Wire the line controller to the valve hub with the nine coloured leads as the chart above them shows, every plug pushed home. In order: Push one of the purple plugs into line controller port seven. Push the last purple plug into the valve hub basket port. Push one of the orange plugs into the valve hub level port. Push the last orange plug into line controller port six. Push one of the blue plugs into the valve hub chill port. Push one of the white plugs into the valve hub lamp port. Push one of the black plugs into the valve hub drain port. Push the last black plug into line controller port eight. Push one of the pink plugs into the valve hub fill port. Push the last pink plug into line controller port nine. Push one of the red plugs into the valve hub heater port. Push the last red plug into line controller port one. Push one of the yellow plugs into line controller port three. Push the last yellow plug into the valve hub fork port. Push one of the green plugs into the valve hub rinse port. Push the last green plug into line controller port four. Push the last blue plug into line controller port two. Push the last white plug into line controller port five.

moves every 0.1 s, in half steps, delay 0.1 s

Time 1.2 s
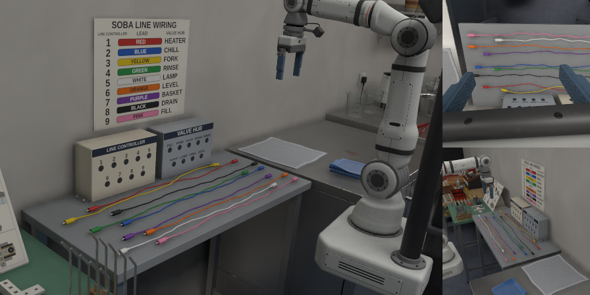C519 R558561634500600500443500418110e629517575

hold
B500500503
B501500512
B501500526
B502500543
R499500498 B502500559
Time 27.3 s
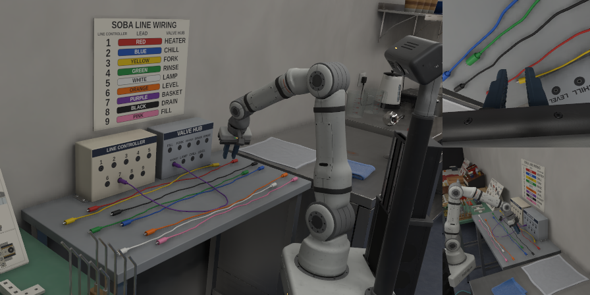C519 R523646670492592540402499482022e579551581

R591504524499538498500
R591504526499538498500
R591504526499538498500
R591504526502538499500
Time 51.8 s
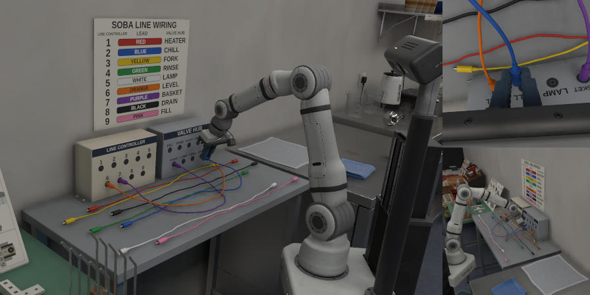C519 R495653672471591529429500429012e567556593

R491520506500482500500
R499508502
hold
hold
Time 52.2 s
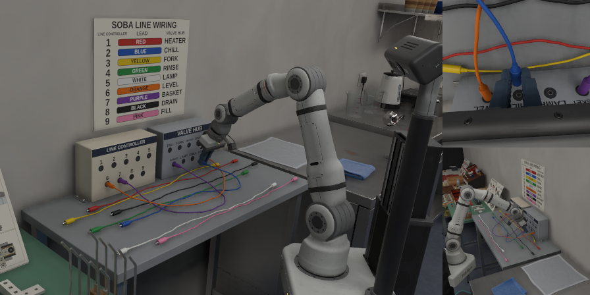C519 R494656673469591526435500424012e566557595

hold
hold
R489500507
R479500516
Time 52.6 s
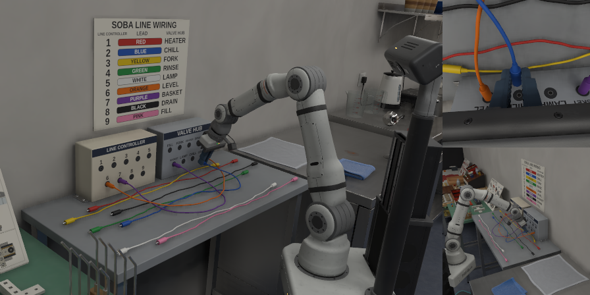C519 R494656674469591526435500424012e565558596

R476500519
R482500517
R483498515
R481500515
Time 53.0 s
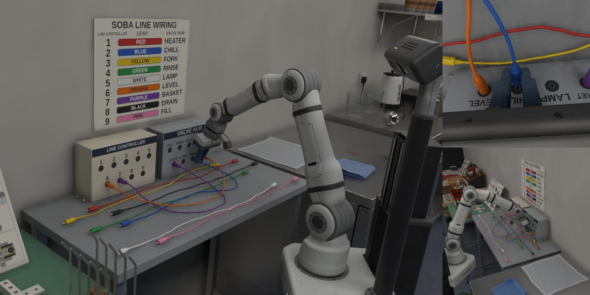C519 R489656677469591526435500424012e562560599

R481500515
R482500517
R481500515
hold
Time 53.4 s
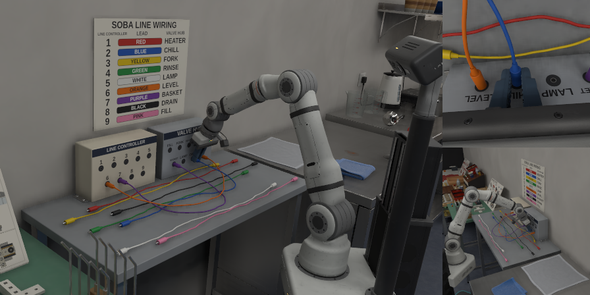C519 R487656679470592525435500424012e560561601

R491500506
R495500503
R497500503
hold
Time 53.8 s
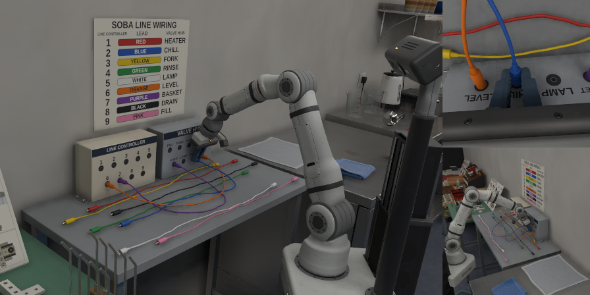C519 R487656679470592526435500424012e560561601

hold
R499500502501500502510
R498500501
R500500500
R501498498
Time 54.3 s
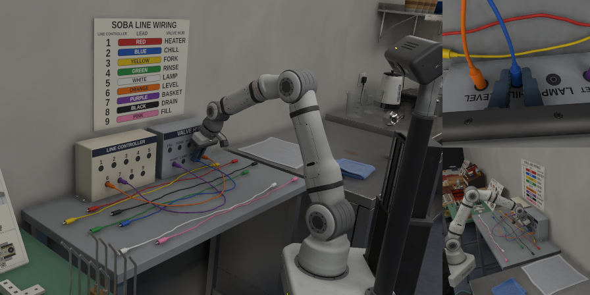C519 R487656679469592526435500424023e560561601

R511484493
R520468489500502500500
R535460483500512500500
R548460479500522500500
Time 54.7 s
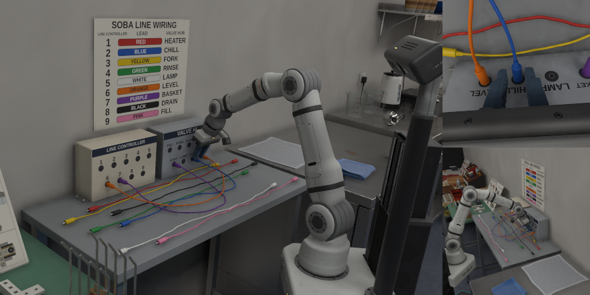C519 R491651677470591527433500426022e564558596

R562468476500530500500
R568478476500536500500
R573490477500540500500
R575498478500540500500
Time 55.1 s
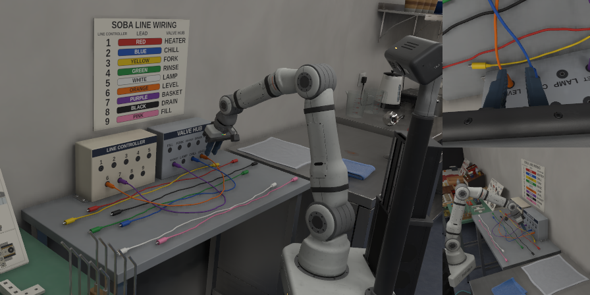C519 R505646672477591534417500445022e573553587

R575502478499538498500
R575504478499538498500
R573504479500540500500
R575504480500540500500
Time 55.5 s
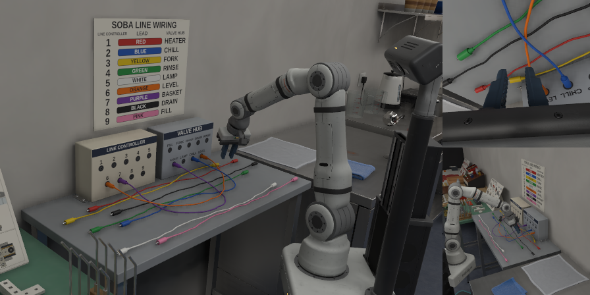C519 R520646668488591539404500470022e580551579

R575504480499540498500
R575504480499540498500
R573504479500538500500
R575504478500538500500
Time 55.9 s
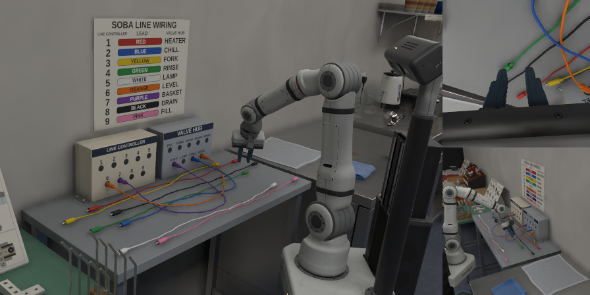C519 R538647663500591541400500502022e586550573

R575506478500540500500
R573506479500540500500
R573512479499538498500
R570518482499538498500
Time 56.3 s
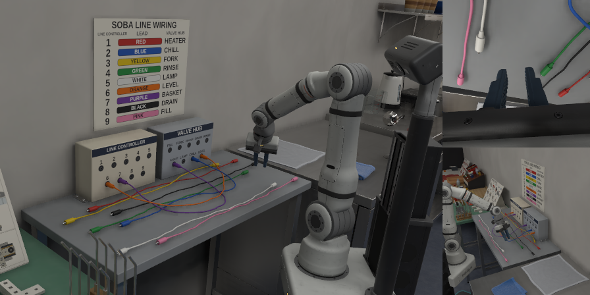C519 R552649659510591540404500526022e590549567

R558534485500540500500
R545544488500538500500
R525546493499534498500
R510536497499528498500
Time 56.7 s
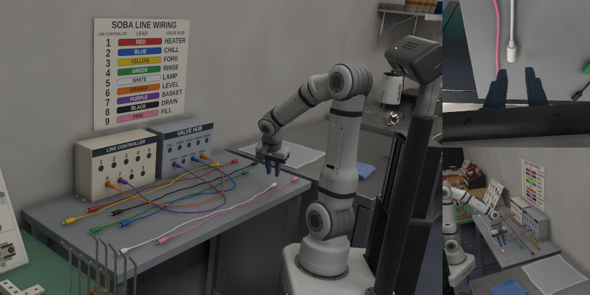C519 R561657656521591535414500551022e588549570

R502520499500516500500
R500506500
hold
hold
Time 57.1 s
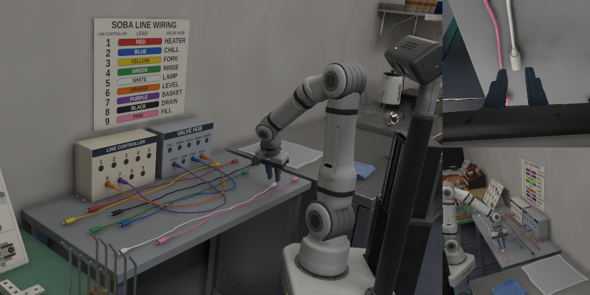C519 R562659656523591534418500557022e587549573

R500512500
R500524500
R500530500498500501500
R500528500
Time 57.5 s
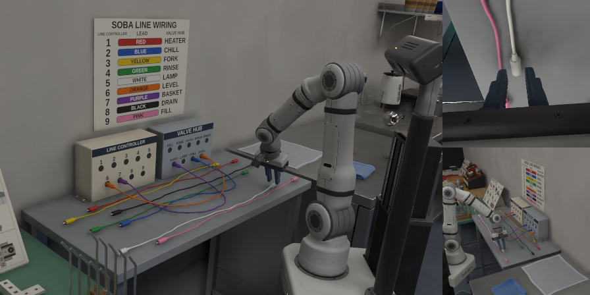C519 R562664656523591533418500557022e585550575

R500520500
R500510500
hold
R500506500
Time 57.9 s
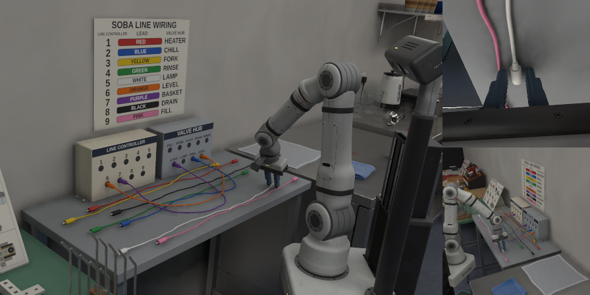C519 R562666656523591533418500557022e584550577

R500506500500500500478
hold
hold
hold
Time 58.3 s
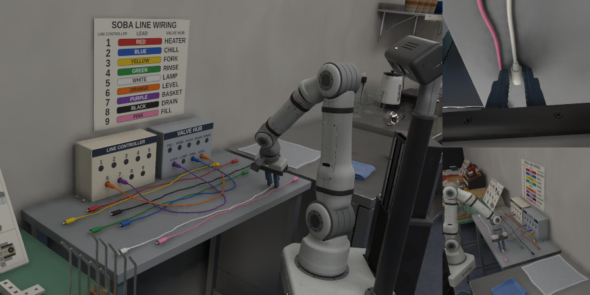C519 R562666656524591533418501557013e584550577

hold
hold
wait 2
R492482502501490502500
R488458501501478502500
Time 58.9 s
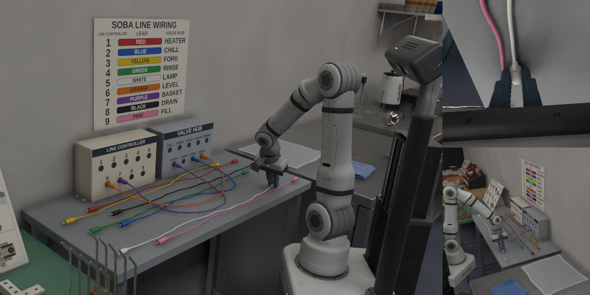C519 R561665656523591533417501555013e585550576

R475436500501468502500
R461426500500462500500
R443430502499460498500
R430436502500462500500
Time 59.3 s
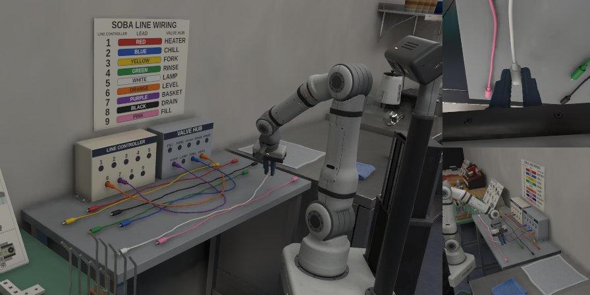C519 R552649656512591539404501529013e590549567

R420446502500462500500
R416456501500462500500
R412466502500460500500
R410472503501460502500
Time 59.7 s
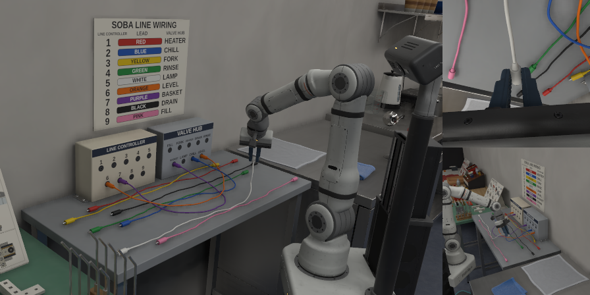C519 R536641657503591540400501505013e590549567

R407478501501460502500
R405484502500462500500
R403490502500462500500
R403494502499460502500
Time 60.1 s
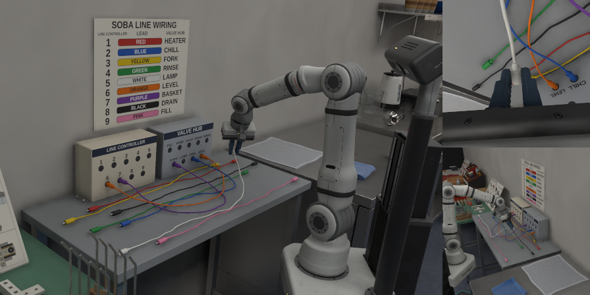C519 R516637657492591540403501477013e584550573

R403498502499460502500
R406506506501462502500
R414526512500462500500
R426546519500460500500
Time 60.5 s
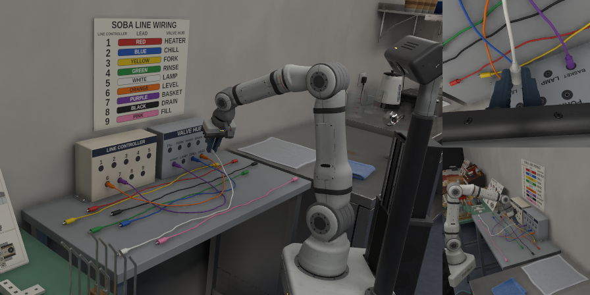C519 R497639658481592535413500451013e574552580

R442562523501460502500
R457568524501462502500
R472558520501466502500
R482544517500472500500
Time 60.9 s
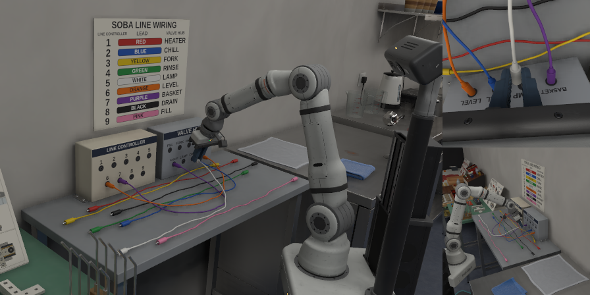C519 R487652663471592528430500429013e565556589

R492524508500484500500
hold
hold
hold
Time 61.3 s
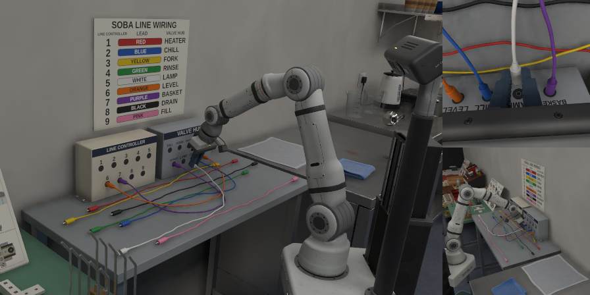C519 R486655664469591526435500424013e564557592

R490500509
R481498515
R478500518
R481498515
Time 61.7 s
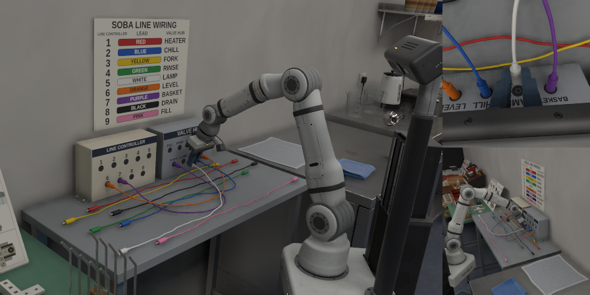C519 R483655666470592526435500424013e561558594

R481500515
R481500515
R481500515
R481500515
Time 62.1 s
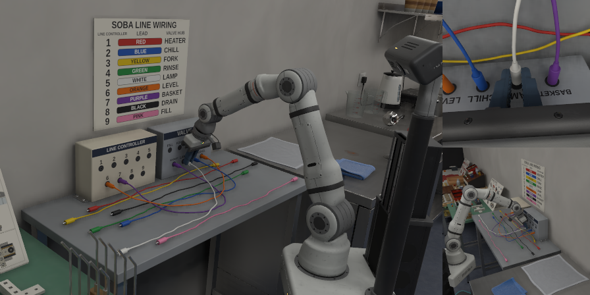C519 R480655669470592526435500424013e558560596

R483500515
R487500512
R493500506
R497500503
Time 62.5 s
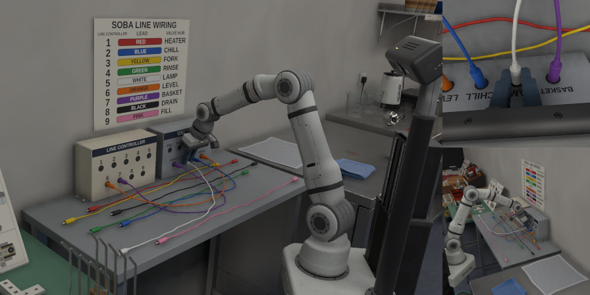C519 R479655670471592525435500424013e558561597

hold
hold
R498500501501500502510
hold
R500500500
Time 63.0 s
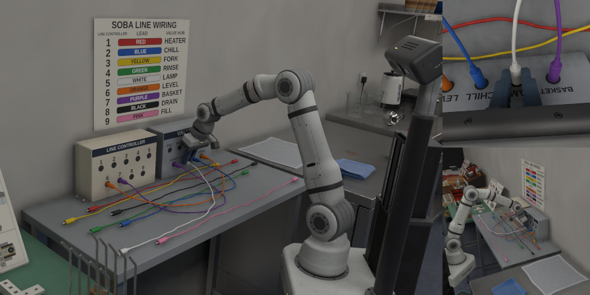C519 R479655670470592526435500424016e558560597

R501496498
R511482495
R519468493502502499500
R535460499502510499500
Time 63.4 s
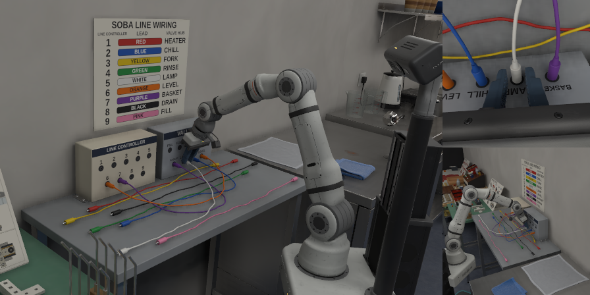C519 R481652669469591527434500424023e560559595

R549462506500520500500
R562470515498530501500
R566480522500536500500
R566490530500538500500
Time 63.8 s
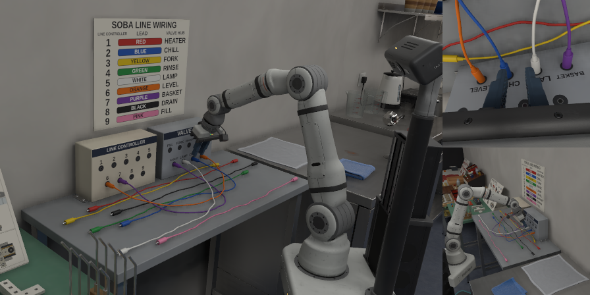C519 R492646672475591532421500438023e567556591

R567496534500538500500
R565500537500538500500
R563504537499538498500
R562506540499538498500
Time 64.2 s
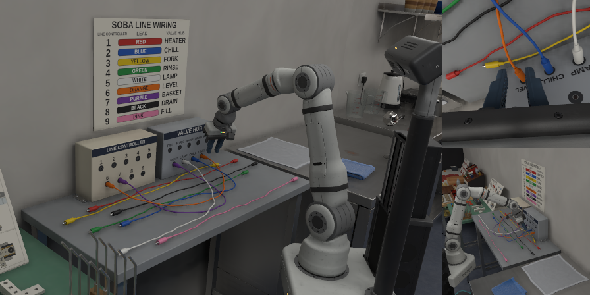C519 R506645679484592537407500462023e570555591

R561504542500540500500
R561504542500540500500
R561504544502538499500
R560504546502538499500
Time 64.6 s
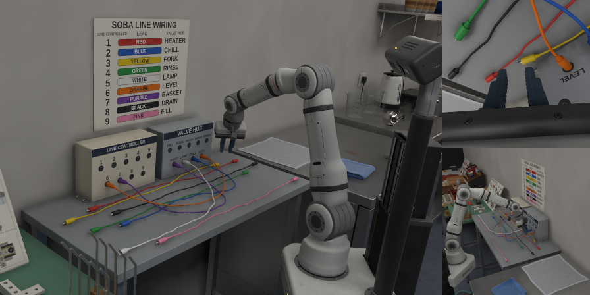C519 R519647688495591540401500490023e571556594

R558504547500538500500
R558504547499538498500
R558506547499538498500
R557506545500538500500
